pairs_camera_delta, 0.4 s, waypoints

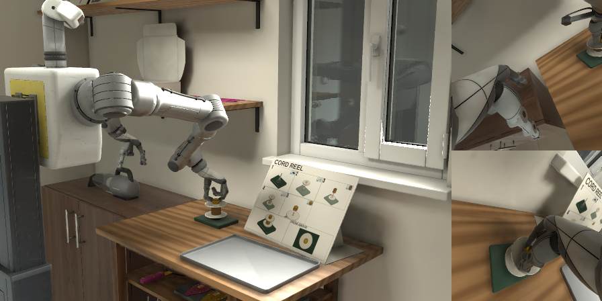R -43 201 2077, -1 98 20, 100 0 7, 5, tips 17 36 123, 18 69 125, 6 46 80, -11 43 71. L -385 57 2135, 0 98 19, -61 15 -78, 104, tips 9 11 133, 26 -112 135, 7 -113 135, -11 -43 71. Base. Camera 673, -1 -98 -19

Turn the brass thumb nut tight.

R: position x=-1 y=-1 z=-1 rotation rx=+0.0 ry=+0.0 rz=+0.0 grip=-5 thumb thumb_x=+1 thumb_y=+3 thumb_z=+0 index index_x=+2 index_y=-16 index_z=-7 middle middle_x=+0 middle_y=+1 middle_z=+0 ring ring_x=+0 ring_y=+0 ring_z=+0 | L: position x=+0 y=+0 z=-1 rotation rx=+0.1 ry=+0.0 rz=+0.0 thumb thumb_x=+0 thumb_y=+0 thumb_z=+0 index index_x=+0 index_y=+0 index_z=+1 middle middle_x=+0 middle_y=+1 middle_z=-1 ring ring_x=+0 ring_y=+0 ring_z=+0 | base forward=+0 left=+0 turn_left=+0.0
